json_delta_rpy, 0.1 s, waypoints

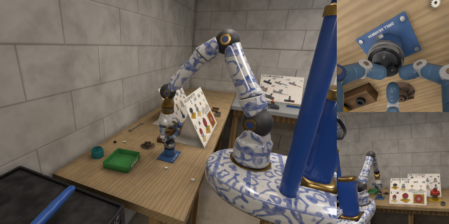R 455 -45 958, 1 -6 -100, 85 53 -2, 19, tips 0 -18 132, 15 9 132, -15 9 133. Base. Camera 106 794 1416, 36 -87 -32, -92 -39 3

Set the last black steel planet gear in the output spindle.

{"arm": {"position": {"x": 38.5, "y": 0.1, "z": 17.0}, "rotation": {"roll": -1.0, "pitch": -8.1, "yaw": 3.8}, "grip": 0.16, "thumb": {"thumb_x": 0.0, "thumb_y": -1.0, "thumb_z": 0.0}, "index": {"index_x": 2.0, "index_y": 1.0, "index_z": 0.0}, "middle": {"middle_x": -1.0, "middle_y": 1.0, "middle_z": 0.0}}, "base": {"forward": 0.0, "left": -0.1, "turn_left": 0.0}}
